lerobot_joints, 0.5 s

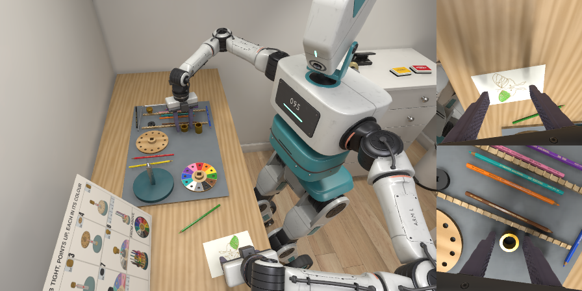R joints 94 74 -103 109 -92 81 -54, 408 -377 866, 0 0 -100, -100 1 0, 52. L joints 68 65 -71 95 109 -79 110, 448 255 893, -6 -50 -87, 99 -12 0, 76. Torso joints 344. Base. Camera 622 487 1640, -29 -64 -71, -92 39 2
{"right_j1.pos": 94.3, "right_j2.pos": 73.7, "right_j3.pos": -103.1, "right_j4.pos": 109.4, "right_j5.pos": -92.0, "right_j6.pos": 81.2, "right_j7.pos": -53.9, "right_grip.pos": 40, "left_j1.pos": 68.3, "left_j2.pos": 64.6, "left_j3.pos": -70.9, "left_j4.pos": 95.4, "left_j5.pos": 108.9, "left_j6.pos": -79.0, "left_j7.pos": 109.5, "left_grip.pos": 60, "t1.pos": 343.7, "forward.pos": 0.0, "left.pos": 0.0, "turn_left.pos": 0.0}

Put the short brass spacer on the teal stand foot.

{"right_j1.pos": 94.2, "right_j2.pos": 73.7, "right_j3.pos": -103.1, "right_j4.pos": 109.4, "right_j5.pos": -92.0, "right_j6.pos": 81.2, "right_j7.pos": -53.9, "right_grip.pos": 1, "left_j1.pos": 68.3, "left_j2.pos": 64.6, "left_j3.pos": -70.9, "left_j4.pos": 95.4, "left_j5.pos": 108.9, "left_j6.pos": -79.0, "left_j7.pos": 109.5, "left_grip.pos": 60, "t1.pos": 343.7, "forward.pos": 0.0, "left.pos": 0.0, "turn_left.pos": 0.0}
